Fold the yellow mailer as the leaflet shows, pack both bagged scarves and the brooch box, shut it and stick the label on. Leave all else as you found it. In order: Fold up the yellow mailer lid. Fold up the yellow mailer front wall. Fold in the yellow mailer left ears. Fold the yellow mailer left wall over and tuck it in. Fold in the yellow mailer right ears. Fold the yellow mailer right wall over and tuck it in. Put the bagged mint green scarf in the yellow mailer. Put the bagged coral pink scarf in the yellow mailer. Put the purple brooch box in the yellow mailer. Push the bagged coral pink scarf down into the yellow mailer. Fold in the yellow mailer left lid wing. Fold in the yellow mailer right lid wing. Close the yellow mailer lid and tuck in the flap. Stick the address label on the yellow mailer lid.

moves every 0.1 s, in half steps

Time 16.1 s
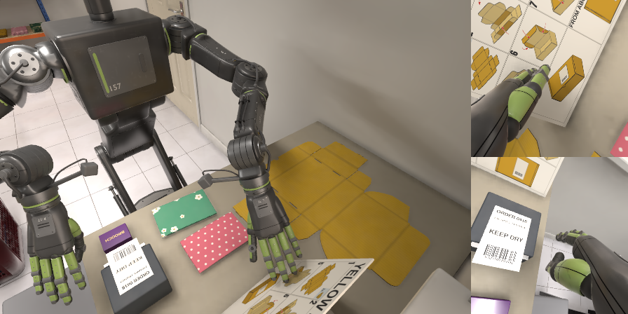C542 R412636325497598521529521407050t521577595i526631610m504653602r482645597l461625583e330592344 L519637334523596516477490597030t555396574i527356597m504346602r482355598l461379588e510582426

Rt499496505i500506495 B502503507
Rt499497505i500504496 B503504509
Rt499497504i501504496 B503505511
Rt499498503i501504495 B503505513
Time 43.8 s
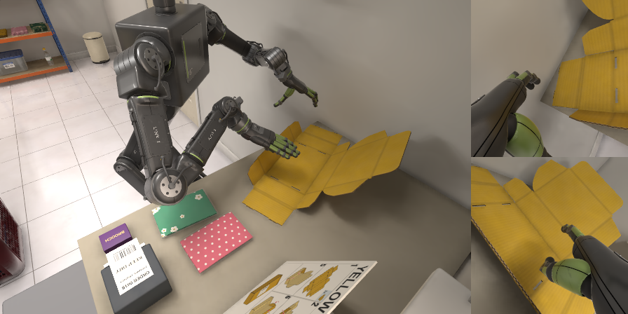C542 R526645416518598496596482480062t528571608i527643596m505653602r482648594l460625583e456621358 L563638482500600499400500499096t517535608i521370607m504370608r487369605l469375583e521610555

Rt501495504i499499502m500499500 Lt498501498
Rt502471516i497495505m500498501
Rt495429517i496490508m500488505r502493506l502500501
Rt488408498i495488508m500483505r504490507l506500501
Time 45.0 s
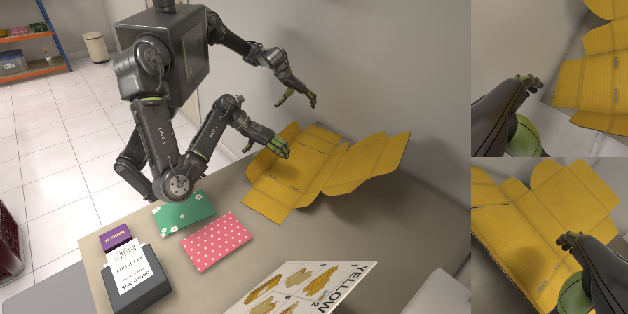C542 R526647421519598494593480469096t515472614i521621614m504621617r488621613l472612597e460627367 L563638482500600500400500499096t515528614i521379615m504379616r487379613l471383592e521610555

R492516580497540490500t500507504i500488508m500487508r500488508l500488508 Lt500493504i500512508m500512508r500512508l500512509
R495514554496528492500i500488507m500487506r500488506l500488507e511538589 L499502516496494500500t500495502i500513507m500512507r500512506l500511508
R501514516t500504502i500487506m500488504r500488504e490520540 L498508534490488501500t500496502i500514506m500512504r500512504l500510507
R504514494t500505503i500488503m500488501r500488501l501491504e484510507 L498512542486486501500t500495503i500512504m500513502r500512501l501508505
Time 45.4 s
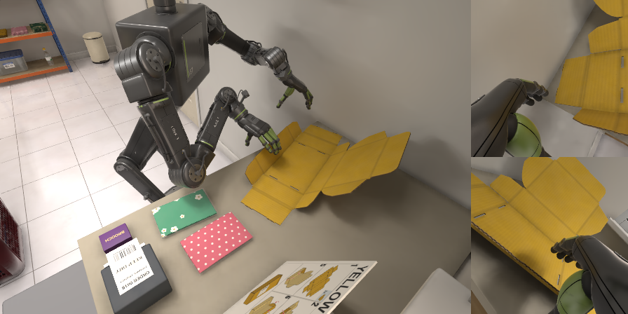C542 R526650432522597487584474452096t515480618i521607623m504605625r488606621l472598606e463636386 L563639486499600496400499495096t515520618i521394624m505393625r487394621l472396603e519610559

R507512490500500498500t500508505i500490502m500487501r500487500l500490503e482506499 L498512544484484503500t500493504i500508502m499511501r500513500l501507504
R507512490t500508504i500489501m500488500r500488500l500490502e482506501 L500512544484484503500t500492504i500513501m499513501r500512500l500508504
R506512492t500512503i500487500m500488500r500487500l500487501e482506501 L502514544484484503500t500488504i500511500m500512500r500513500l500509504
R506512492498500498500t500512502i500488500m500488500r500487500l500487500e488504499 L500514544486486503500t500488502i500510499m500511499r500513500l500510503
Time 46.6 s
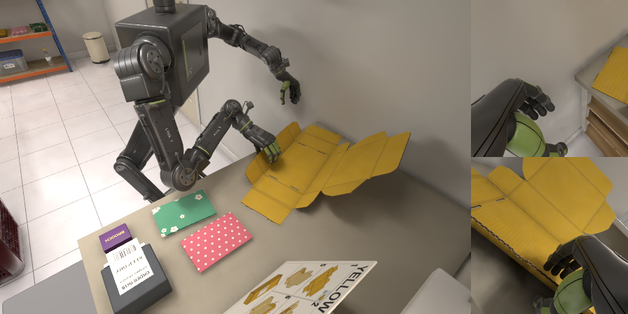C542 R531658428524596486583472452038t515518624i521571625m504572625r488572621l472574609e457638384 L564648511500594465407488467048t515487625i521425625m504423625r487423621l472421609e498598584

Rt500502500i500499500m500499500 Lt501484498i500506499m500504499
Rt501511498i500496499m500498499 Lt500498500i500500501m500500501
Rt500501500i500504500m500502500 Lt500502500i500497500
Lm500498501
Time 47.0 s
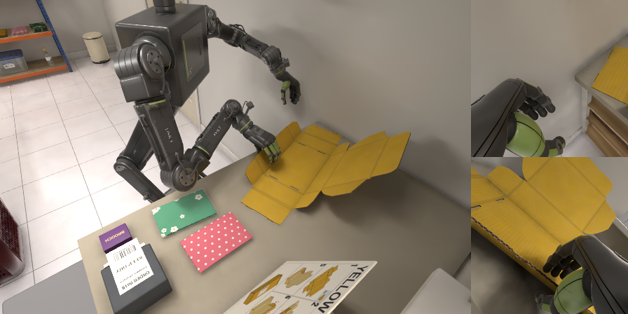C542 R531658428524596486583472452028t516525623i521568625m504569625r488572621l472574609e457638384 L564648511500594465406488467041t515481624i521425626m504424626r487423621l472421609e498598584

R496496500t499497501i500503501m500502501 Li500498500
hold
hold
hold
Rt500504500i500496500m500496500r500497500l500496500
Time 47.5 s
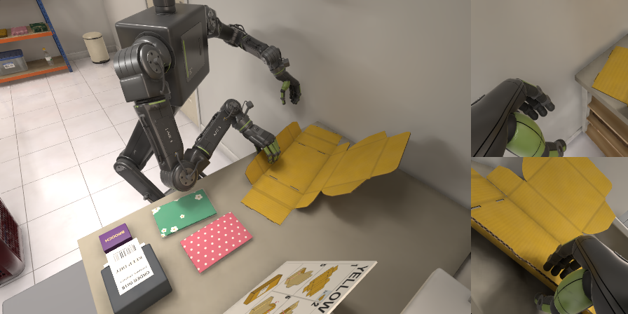C542 R530658428524596486583472452034t515522624i521571626m504571625r488572621l472574609e457638384 L564648511500594465406488467045t515483624i521423626m504424626r487423621l472421609e498598584

Rt500505500i500494500m500495500r500495500l500495500
Rt500505500i500494500m500494500l500495500
Rt500504500i500494500m500494500r500495500l500495500
Rt500504500i500494500m500494500r500496500l500495500
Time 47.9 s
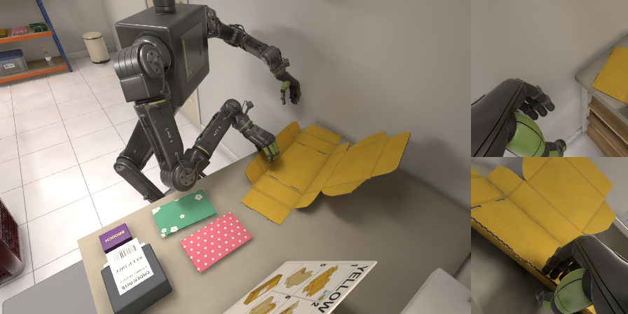C542 R530658428524596486583472452020t515528624i521563626m504564626r488566621l472567609e457638384 L564648511500594465406488467045t515483624i521423626m504424626r487423621l472421609e498598584

Rt500504500i500494500m500494500r500496500l500495500
Rt500504500i500494500m500494500r500495500l500495500
Rt500504500i500494500m500494500l500495500
Rt500504500i500493500m500494500r500495500l501495500
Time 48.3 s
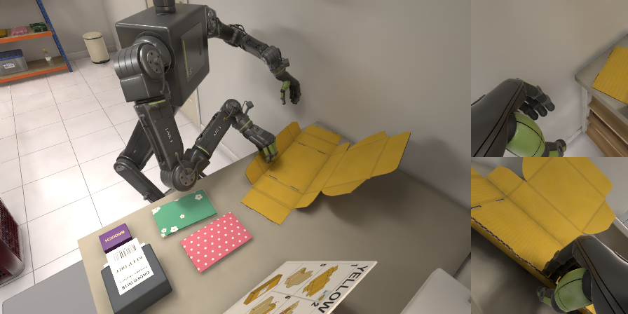C542 R530658428524596486583472452008t515533624i521557626m504556626r488561621l472561609e457638384 L564648511500594465406488467045t515483624i521423626m504424626r487423621l472421609e498598584

Rt500505500i500498499m500494499r500495500l501495500
Rt500505500m500495500r500495500l500495500
Rt500506498i500493498m500498499r500489500l500491500
Rt501513495i499488496m500497497
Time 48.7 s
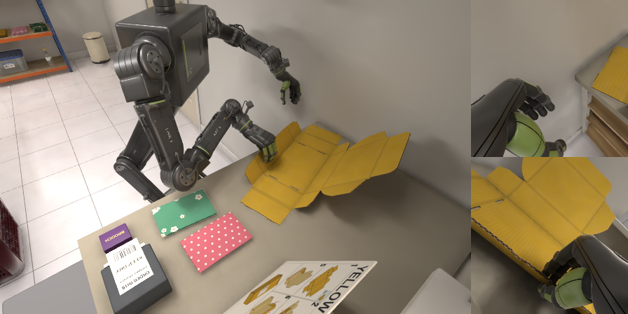C542 R530658428524596486583472452002t515537624i521555626m504553626r488552622l472552609e457638384 L564648511500594465406488467045t515483624i521423626m504424626r487423621l472421609e498598584

Rt502519492i499484495m500494496
Rt502519492i499485494r500497498
R498500498500500500500t502519492m501494498r501496498l500499500
Rm501495498
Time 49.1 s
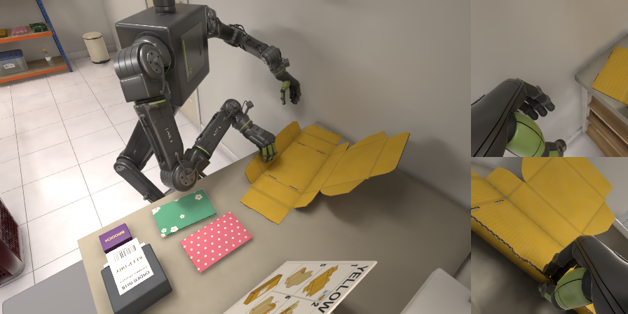C542 R531658428525596486583471452000t516538623i521553626m504551625r488549622l472549609e457638384 L564648511500594465406488467045t515483624i521423626m504424626r487423621l472421609e498598584

Rr501497499
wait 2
R504500496507498514500
R511496491516496531500
R515494487522496539500
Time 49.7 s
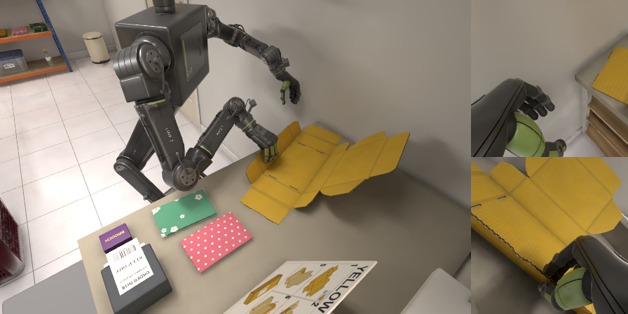C542 R531657428515599491586483452000t516538623i521553626m504551624r488548622l472549609e459637384 L563648511500594465406488467045t515483624i521423626m504424626r487423621l472421609e498598584

R517496487522496541500 L500498498
R517496487522496541500e542486504
R517494487522496539500
R511494487515488527500
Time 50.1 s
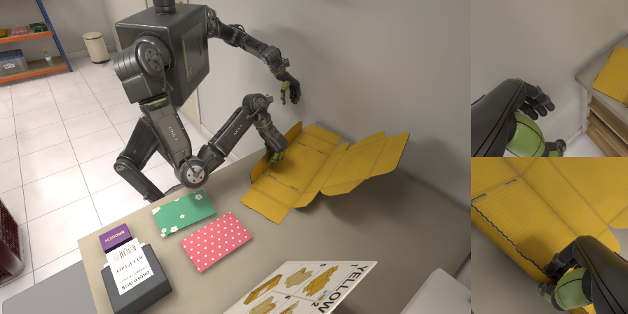C542 R534656426485599508587517454000t516538624i521552626m504551624r488547621l472549609e468634386 L564648511500594465406488467045t515483624i521423626m504424626r487423621l472421609e498598584

R505496484505478510500m500497499
R501498482500472502500
R501498482500470500500
R503498482500468500500
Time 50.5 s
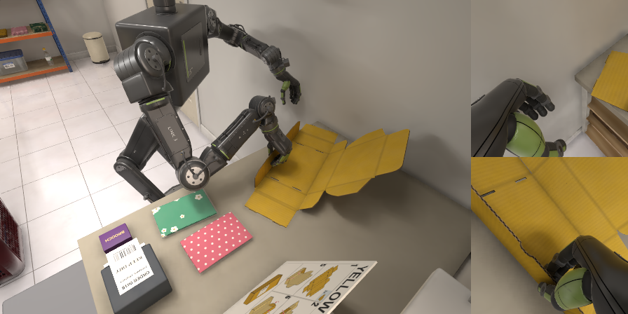C542 R535656422479597506593522472000t517538624i521553626m504550624r488546621l472549609e468632380 L564648511500594465406488467045t515483624i521423626m504424626r487423621l472421609e498598584

R503498480500468500500t500520492i498485494m500499499
R503498480500468500500
R501498482500468500500
R501498480500468500500
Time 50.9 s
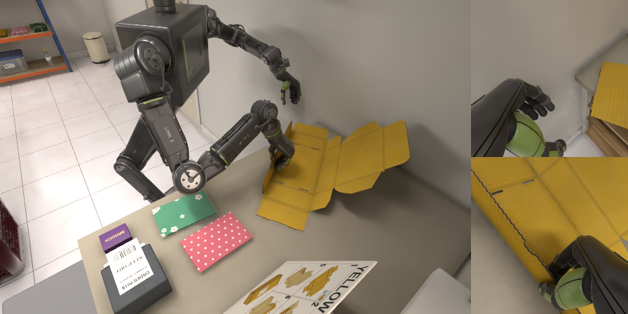C542 R536656418478598500597522496000t516538624i519554626m504550624r488546621l472549609e467629374 L564648511500594465406488467045t515483624i521423626m504424626r487423621l472421609e498598584

R503498478500468500500
R505498478500466500500
R507498478500466502500t500519492i501483493m500500501
R507498476500468502500i501484493m500498499
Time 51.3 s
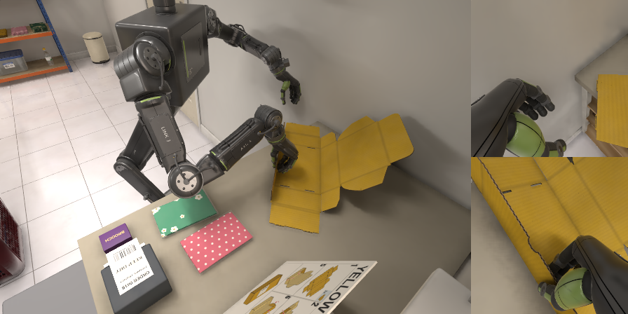C542 R537656413478597495595522520000t517538624i520554626m504549624r488546621l472549609e466625368 L564648511500594465406488467045t515483624i521423626m504424626r487423621l472421609e498598584

R507498476502468500500
R507500476502468500500
R509498476500468500500
R513498481500468500500
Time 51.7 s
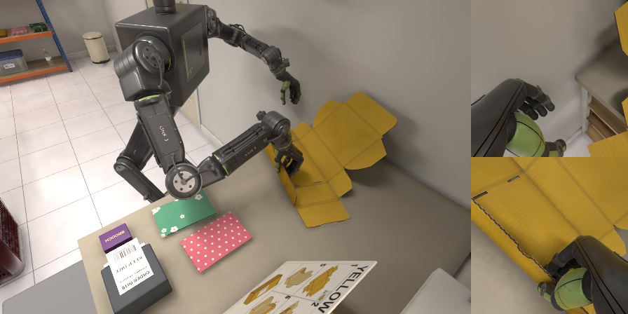C542 R540656408480598490588522543000t517538624i522552626m504549624r488546621l472549609e466621364 L564648511500594465406488467045t515483624i521423626m504424626r487423621l472421609e498598584

R515498485500468500500
R519498487500468500500t498519492i498486494m500497498
R523498489500468500500
R525498491500468500500
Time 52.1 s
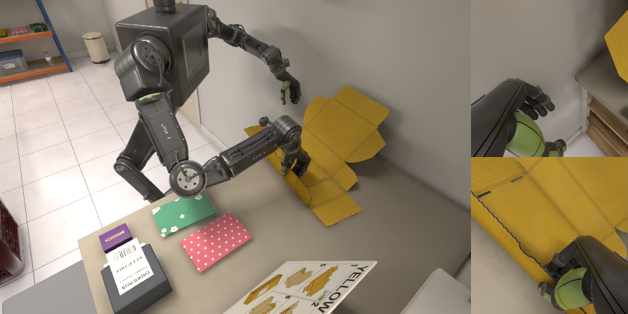C542 R544656405483598486575522562000t516538624i522553626m504549623r488546621l472549609e470618363 L564648511500594465406488467045t515483624i521423626m504424626r487423621l472421609e498598584

R526498493500468500500
R524498493500468500500
R520498493500472500500
R510498497498482500500
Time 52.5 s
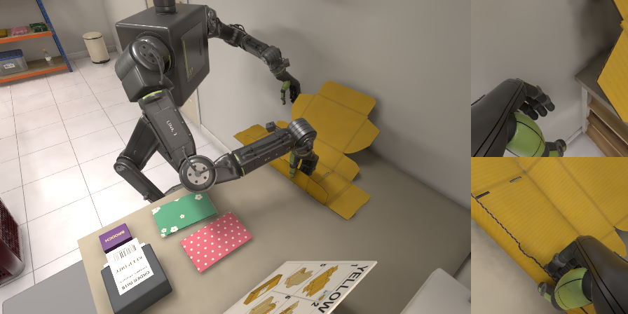C542 R550656403487598482559522578000t516538624i522553626m504549623r488546621l472549609e477615364 L564648511500594465406488467045t515483624i521423626m504424626r487423621l472421609e498598584

R502498498
hold
hold
hold
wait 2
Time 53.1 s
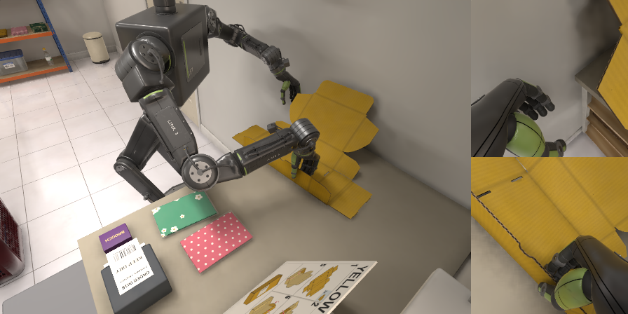C542 R551656403487597481557522579000t516538624i522553626m504549623r488546621l472549609e477615364 L564648511500594465406488467045t515483624i521423626m504424626r487423621l472421609e498598584

hold
R496500498
hold
hold
R498498500
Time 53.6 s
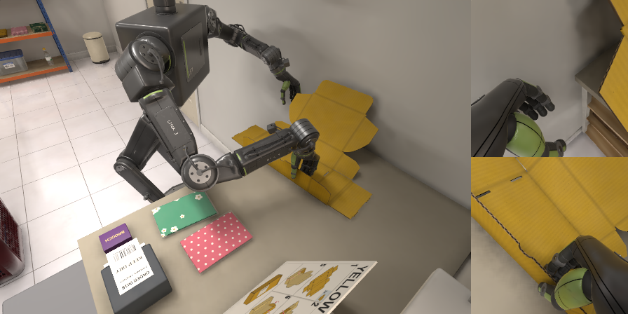C542 R551656403487597481557522579000t516538624i522553626m504549623r488546621l472549609e477615364 L564648511500594465406488467045t515483624i521423626m504424626r487423621l472421609e498598584

R502498502500502500500t497519492
R513498511500510500500
R527498517500518500500
R535498524500522500500
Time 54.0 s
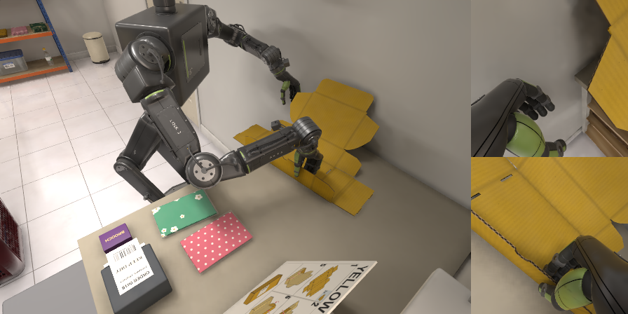C542 R555656406486597483564522574000t515538624i522552626m504550623r488548621l472549609e480615367 L564648511500594465406488467045t515483624i521423626m504424626r487423621l472421609e498598584

R540498530500520500500
R546498535500514500500
R552498537500508500500
R554496537500504500500m501496498r500497499
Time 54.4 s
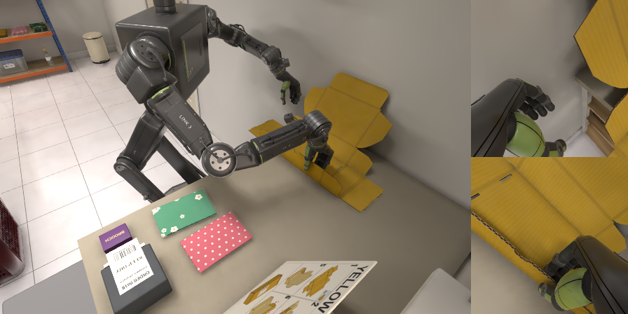C542 R566656414484597484570523567000t515538624i522552626m504550623r488547621l472549609e488614375 L564648511500594465406488467045t515483624i521423626m504424626r487423621l472421609e498598584

R550496537
R546498537
R537500528500500498500 L498500496
R517506513504502494500 L505508488
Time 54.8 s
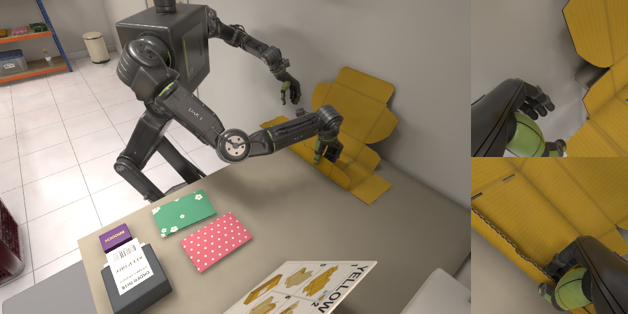C542 R576657421484598485571522567000t515537624i522552626m504550623r488547621l472549609e497610385 L564648511500594465406488467045t515483624i521423626m504424626r487423621l472421609e498598584

R500512500506502492500 L511514481
R494516494509502490500 L513514479498502498500
R494520494506502492500i498488495m500497499r501497499 L511512483
L507506490
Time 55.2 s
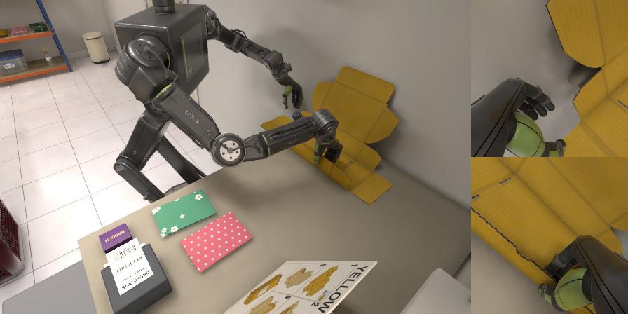C542 R576657421491599490573513567000t515536624i520550625m504548622r488546621l472549609e495613383 L566652507500593464406488468045t515483624i521423626m504424626r487423621l472421609e500603580

Rt499520492i499490496m500499500
hold
R496518494
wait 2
L500498496
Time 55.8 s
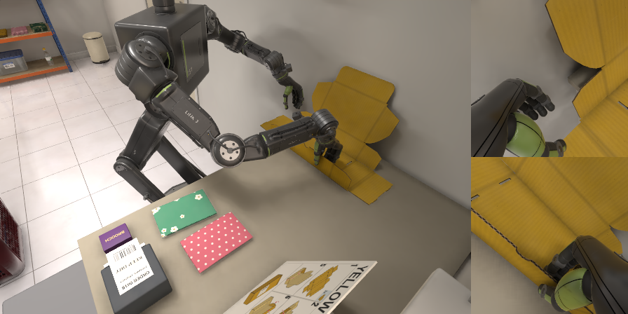C542 R576657421491599490573513567000t515536624i521550625m504548623r488545621l472549609e494613383 L567652507500593464406488468045t515483624i521423626m504424626r487423621l472421609e500604580

hold
L500498496
hold
hold
L517504473
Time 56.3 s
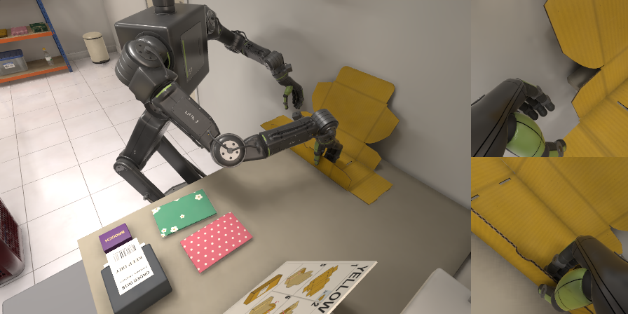C542 R576657421491599490573513567000t515536624i521550625m504548623r488545621l472549609e495613383 L567652506501593464406488468045t515483624i521423626m504424626r487423621l472421609e500604580

L533510450500498500500
L531510446
L517508451504500500500
Rt503522492i499489496r500499500 L489504451512504499500
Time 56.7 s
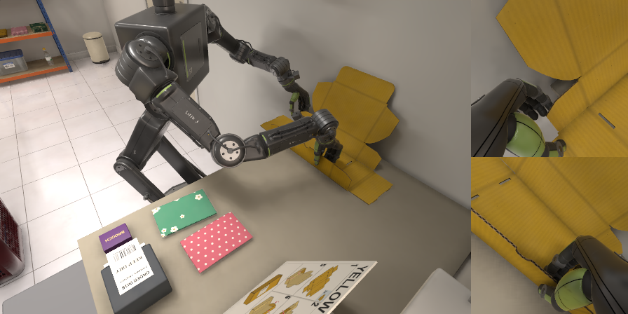C542 R576657421491599490573513567000t515536624i521549625m504548623r488545621l472549609e495613383 L572654495500594466406488467045t515483624i521423626m504424626r487423621l472421609e506613569

L463500448520504497500e524522457
L457498440524500497500
L466498434526496497500
L478500433524490497500
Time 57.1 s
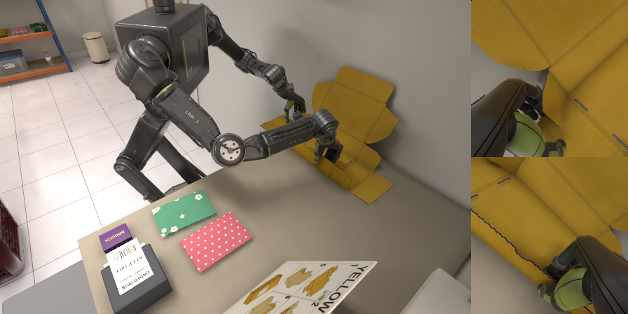C542 R576657421491599490573513567000t516536624i523549625m504548623r488545621l472549609e495613383 L564654483503599484407497465045t515483624i521422626m504424626r487423621l472421609e512619556

L491500435522486495500
L512500435518482495500
L530498434514478495500i500502499
L545498444514476493500
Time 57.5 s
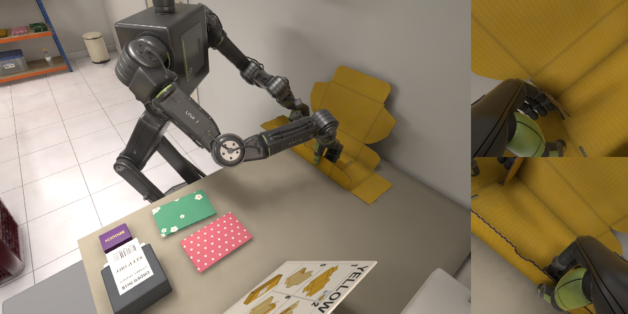C542 R576657421491599490573513567000t516536624i523549625m504548623r488545621l472549609e495613383 L568654470508600497413506451044t515483624i521424625m504424626r487423621l472421609e519623533

Rt500522491i497490495 L556498459514478493500i501501500e533482418
L563498479512482495500
R494518496500500502500 L558496495510488497500
L508498500502500500500i500499500
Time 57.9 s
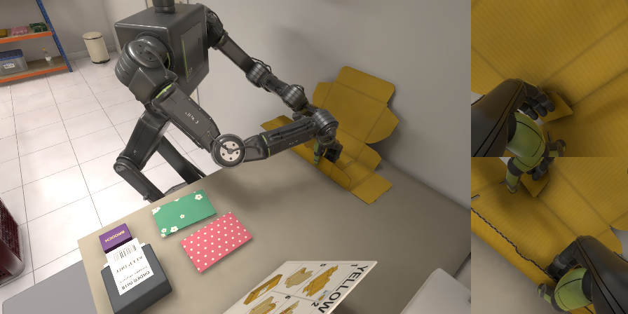C542 R576657421491599491573513567000t516536624i520550625m504548623r488545621l472549609e495613383 L580653466511599507420513442044t515483624i521425625m504424626r487423621l472421609e525619519

L454498498494508504500
L430498502490512505500i500499500
L427496508490512505500i500498500
L433496524492516508500i500499500e479512557
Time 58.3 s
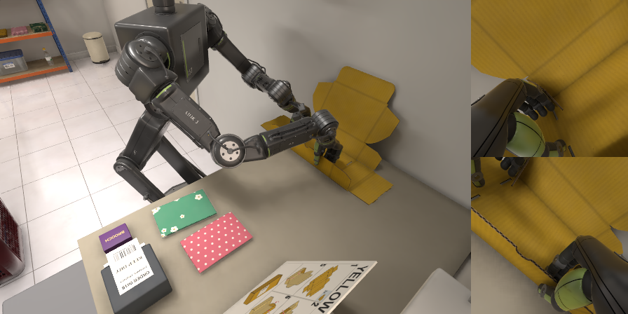C542 R576657421491599491573513567000t516536624i520550625m504548623r488545621l472549609e494613383 L565653467508600499414506449045t515483624i521423625m504424626r487423621l472421609e521623525

L436498543493520510500e478506575
L437498553494518508500e471504583
L437500557494516506500
L443500547496512502500
